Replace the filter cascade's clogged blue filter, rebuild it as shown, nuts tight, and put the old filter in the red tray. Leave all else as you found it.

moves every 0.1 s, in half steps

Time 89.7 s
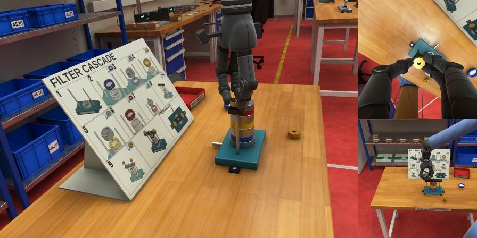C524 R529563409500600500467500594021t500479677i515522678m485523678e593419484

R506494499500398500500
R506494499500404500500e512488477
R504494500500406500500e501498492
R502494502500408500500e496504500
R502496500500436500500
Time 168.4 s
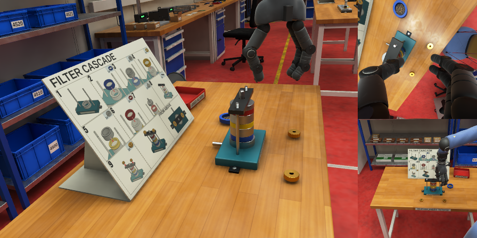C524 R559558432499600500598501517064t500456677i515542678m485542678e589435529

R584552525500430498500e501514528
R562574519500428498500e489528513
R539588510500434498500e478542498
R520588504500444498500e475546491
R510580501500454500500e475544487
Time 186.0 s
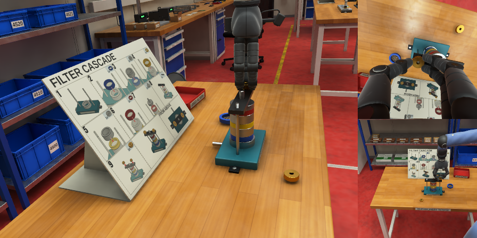C524 R539563438500600500470500404021t500478676i515521678m485521677e582454535

R504498496500598500500
R504498496500598500500
R504498496500598500500e493524505
R505498494500596500500
R505498494500594500500e496510498
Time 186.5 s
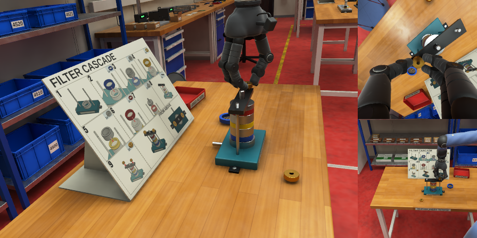C524 R539563437500600500407500464021t500478676i515521678m485522677e581459536

R502498496500576500500e503484492
R502498496500542500500
hold
R502498498t500508498i500494498m500495499
Rt500509497i500493498m500494498
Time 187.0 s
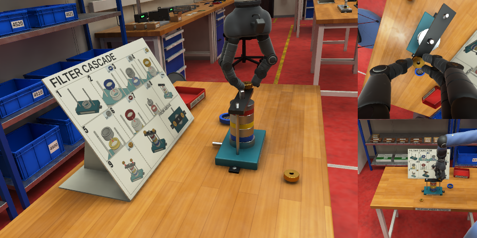C524 R539563437500600500400500490021t500478676i515521678m485522677e581457535

Rt500506499i500496499m500496499e500496498
R502496498500496500500t500501500i500499500m500499500e504486496
R502496498500482500500t500499500i500501500m500501500e509470491
R502496498500450500500t500498500i500502500m500503500e511466491
R504494500500424500500t500497500i500503500m500504500
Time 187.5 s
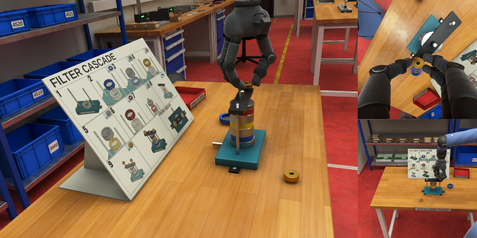C524 R539563437500600500406500466026t500475677i515523678m485524678e583450533

R502496502500410500500e506482497
R500496500500406500500
R502494500500404500500t500499500i500502500e507478493
R502494500500402500500t500498500
R500494500500404500500m500501500e507478491
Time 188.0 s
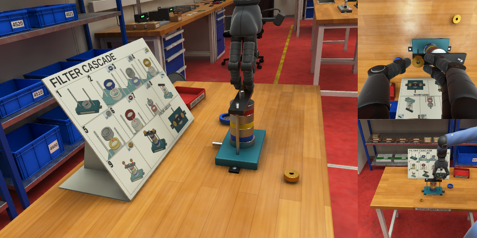C524 R539562438500600500467500406031t500472677i515526678m485526678e585444531

R500496498500410500500i500501500
R500498498500412500500e500496496
R500498498500408500500
R500498498500404500500
R500496496500400500500e507478487
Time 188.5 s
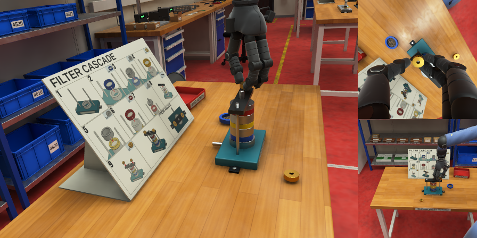C524 R539562437500600500542500409033t500472677i515527678m485527678e586440529

R500496496500400500500
R502496496500402500500e508476485
R502496498500404500500
R500496496500404500500e508476485
R500496496498402500500
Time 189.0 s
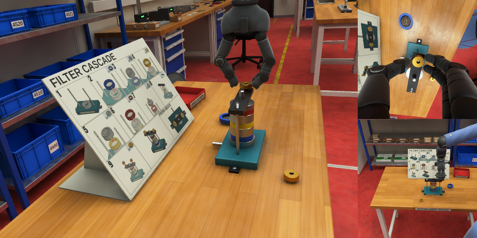C524 R538562437500600500599500488033t500472677i515527678m485527678e589433524

R502496496500398500500e510474479
R504498496500398502500
R503496494500398502500e512472477
R504498496500398500500
R504498496500396500500e513472475
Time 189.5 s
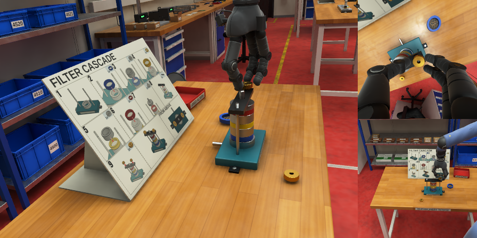C524 R539562436500600501567500574033t500472677i515527678m485527678e593424518

R504500498500398500500
R504498496500398500500
R504498498500396500500e513474473
R504498498498396500500
R506498499498402500500e513476471
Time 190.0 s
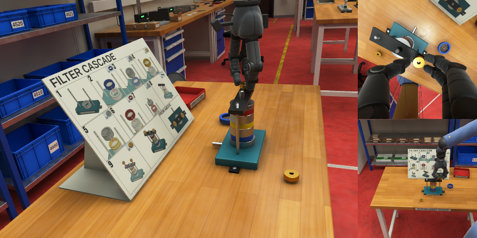C524 R539563436500600500478500598033t500472677i515527678m485527678e597416511

R504500498500436500500
R502496498500476500500
R502496498500496500500
hold
R502498498t500504500i500496500m500497500
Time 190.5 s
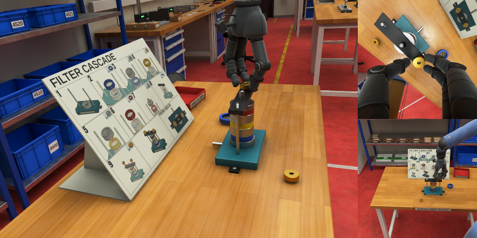C524 R539563436500600500459500591033t500472677i515527678m485527678e599414508

R502498498500502500500t500505500i500495500m500491500e491514509
R502498498500504500500t500505500i500495500m500496500e488520515
R502498498500506500500t500505500i500495500m500501500e489516513
R502496496500510500500t500501499i500499499m500498499
R502498496500542500500t500504499i500497499m500495499
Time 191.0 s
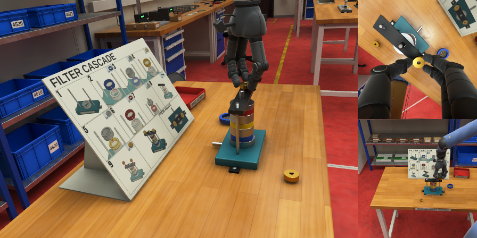C524 R539563436500600500467500594024t500477677i515523678m485524678e597416511

R500498498500578500500t500506497i500495498m500492498
R500498500500598500500t500506498i500494498m500492498e481534524
R502498500502604500500t500507498i500493498m500492498
R502498498502604500500t500508497m500492497
R502498498500604500500
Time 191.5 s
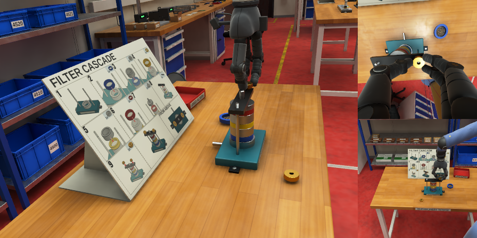C524 R538563436500600500547500588021t500478676i515521678m485522678e593424518

R502498498500602500500m500492498e482536522
R504498498502602500500
R504498498502604500500
R502498498500602500500e484536518
R504498498500600500500
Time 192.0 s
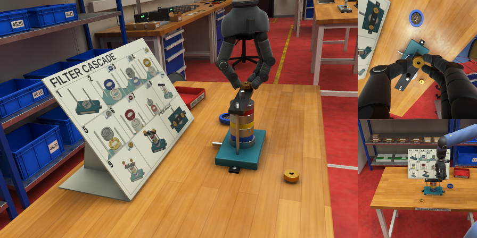C524 R538563437500600500600500504021t500478676i515521678m485522678e589432524

R504498498500600500500
R504498498500600500500e486532515
R504498498500598500500
R504498498500596500500
R504498498500598500500e487532511
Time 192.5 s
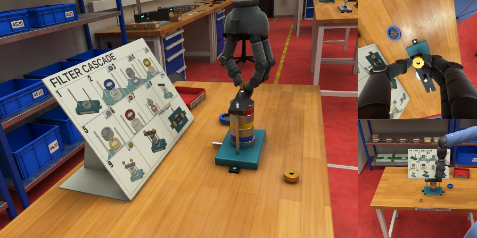C524 R539563438500600500570500429021t500477676i515520678m485521678e587440529

R504498496500598500500
R504498496500598500500e489528509
R504498498500598500500
R504498496500598500500e489530507
R504498496500598500500
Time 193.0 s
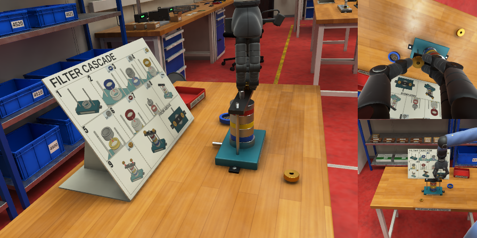C524 R539563438500600500478500402021t500477676i515520678m485521678e584446532

R504498496500598500500e491528507
R504498496500598498500
R504498496500598500500e491526505
R504498496500600500500
R504498496500600500500e492524503
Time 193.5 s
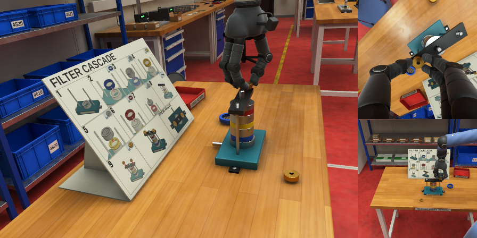C524 R539563437500600500413500450021t500477676i515520678m485521678e582453534

R502498496500590500500
R502498496500554500500
hold
hold
R504498498t500506498i500498499m500496498
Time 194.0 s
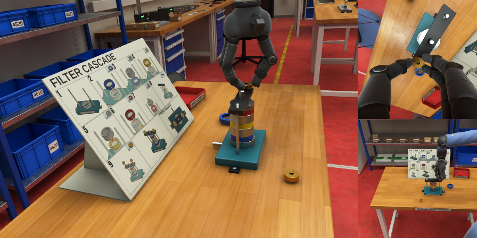C524 R539563437500600500400500490021t500477676i515520678m485522678e582455535

R504498498500496500500t500503499i500499499m500498499e502492496
R502496498500488500500t500499500i500499500m500499500e507474491
R502496498500460500500t500498500i500501500m500501500e509464487
R502494500500432500500t500497500i500502500m500503500
R502494500500414500500t500497500i500504500m500504500e507478495
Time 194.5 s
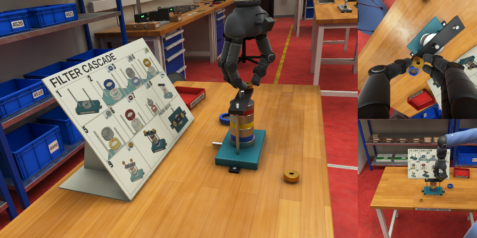C524 R540563437500600500407500463026t500475676i515522678m485524678e584449532

R502496502500406500500i500503500
R502496500500402500500i500503500e507478493
R500496500500402500500t500499500i500502500
R500492498500404502500e507478487
R500496498500410500500e502494496
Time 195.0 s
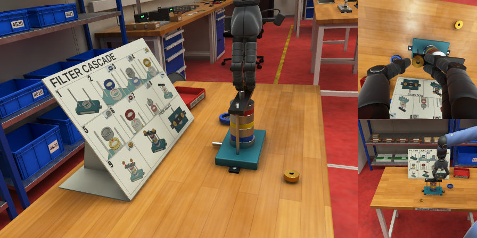C524 R539562437500600500479500402032t500472676i515526678m485527678e586442530

R500496500500412500500t500499500
R500498500500410500500
R500498498500404500500e505480486
R500496496500402500500
R500496496500402500500e508476485
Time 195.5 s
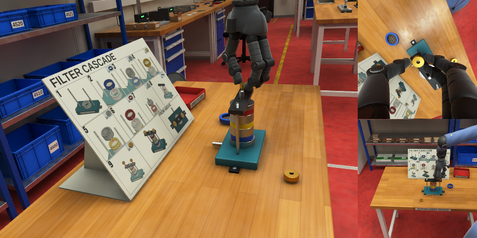C524 R539562437500600500561500421033t500472676i515527678m485527678e587438528

R502496496500402500500
R502496496500402500500e508476483
R500498498500402500500
R500496496500400500500e510474479
R503498494498396500500
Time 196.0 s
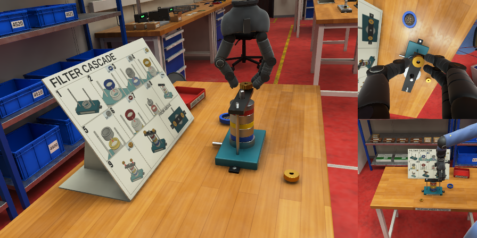C524 R538562437501600501600499501033t500472676i515527678m485527678e590430522

R502496496498396502500e512472479
R504496496500398502500
R504496496500398500500
R504498496500396500500e511476473
R502500496500396500500
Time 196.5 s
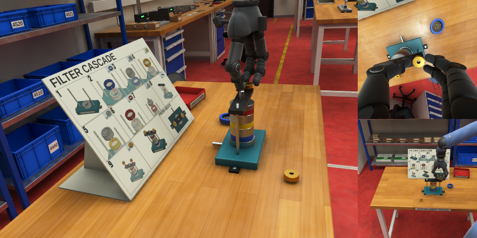C524 R539563436500600500564500577033t500472676i515527678m485527678e594422516

R504498496500398500500e513474471
R506500499500398500500
R504498498498398500500e515474471
R504498498498400500500
R504496498500428502500
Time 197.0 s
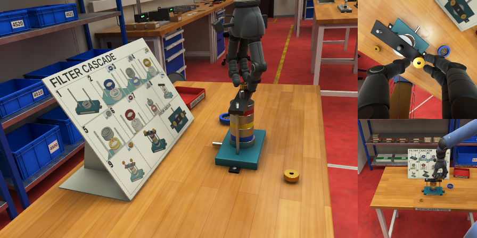C524 R539563436500600500467500594033t500472676i515527678m485527678e599414508

R504496498500468502500
R502498498
hold
Rt500501500i500499500m500498500
R502496498500502500500t500509500i500495500m500495500
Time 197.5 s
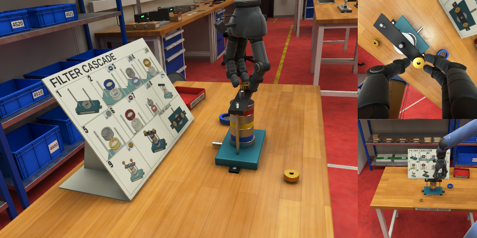C524 R539563436500600500461500592031t500472676i515526678m485526678e599412507

R504496498500504500500m500495500e489516511
R504498498500504500500t500504500i500495500m500495500e484524518
R502498498500506500500i500499500m500498499e482526518
R500498498500534500500t500503499i500497499m500495499e475540530
R500498496500574500500t500508497i500495498m500494498
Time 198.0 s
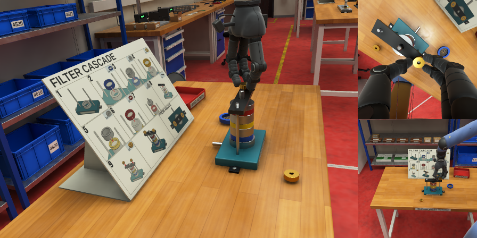C524 R539563436500600500479500598023t500478676i515523678m485524679e596417513

R500500498500596500500t500510496i500493497m500491497
R502498498502602500500t500509497i500494498
R502498498502602500500t500509497i500494498e480536520
R502498498500602500500
R502498500500604500500e482536520
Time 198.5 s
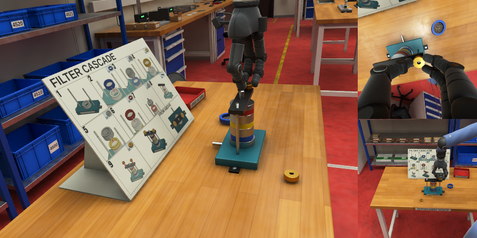C524 R538563436500600500568500574021t500478676i515522677m485523678e591427520

R502498500500604500500
R504498498500602500500e484534516
R504498498500602500500
R504498498500600498500
R504498498500598498500e485534510
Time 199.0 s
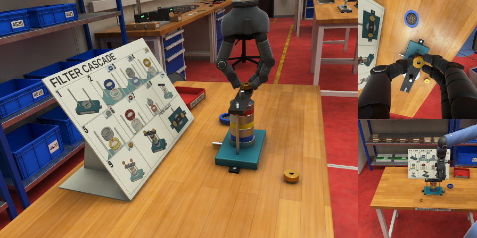C524 R538563437500600500599500488021t500478676i515522677m485522678e588435526

R504498498502598500500
R506498499502598500500e489528511
R506498499500598500500
R506498497500598500500
R506498497500598500500e489530511
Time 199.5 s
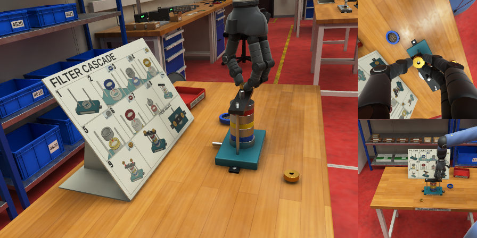C524 R539563438500600500551500414021t500478676i515521677m485522678e586443530

R504498496500596500500
R504498496500598500500e491528509
R504498496500598500500
R505498494500598500500e491528509
R505498494500598500500
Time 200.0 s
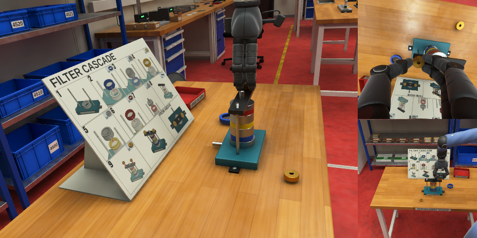C524 R539563438500600500464500407021t500478676i515521677m485522678e584449533

R505498494500598500500e491526507
R505498494500598500500
R503498494500598500500e493524507
R503498494500596502500
R502498496500592502500
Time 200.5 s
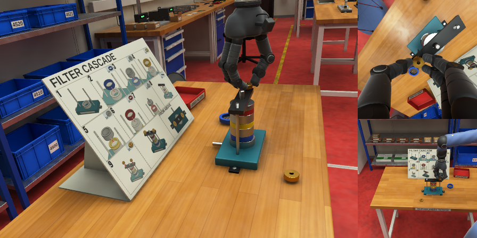C524 R540563437500600500404500471021t500478676i515521677m485522678e582455534

R502498496500562500500e495516506
hold
Rt500509497i500496499m500494498
Rt500507498i500498500m500495499
Rt500506498m500496499
R502498498500498500500t500502500i500499500m500498500e500496498
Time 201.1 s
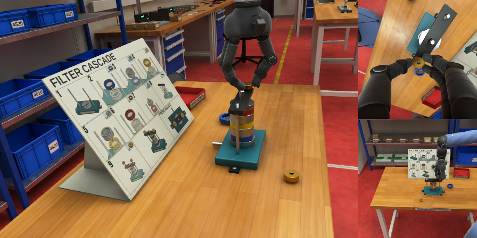C524 R540563437500600500401500489022t500478676i515522678m485523678e581456535

R502496498500492500500t500499500i500500499m500500499e505480492
R502496498500464500500t500498500i500502500m500502500e511464491
R502496500500434500500t500497500i500503500m500503500
R502494500500416502500t500497500i500503500m500503500e507478495
R502496500500408500500t500497500i500502500m500502500
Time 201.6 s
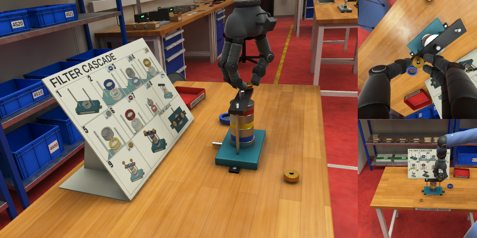C524 R540563437500600500414500449028t500474677i515524678m485525678e584449532

R500494500500402500500i500502500e507480495
R500494500498402500500
R502494498500406500500t500499500e507478491
R500496498500410500500
R500496498500412500500
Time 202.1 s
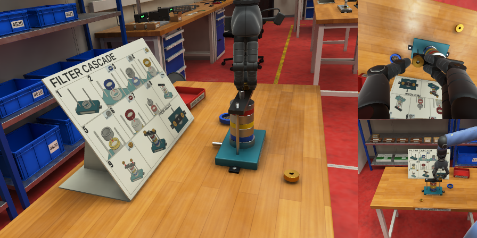C524 R539562437500600500477500403032t500472677i515526678m485526678e586442530

R500498500500410500500i500501500
R500498498500406500500
R500496498500404500500
R500496498500402500500
R502496496500402500500e508478485
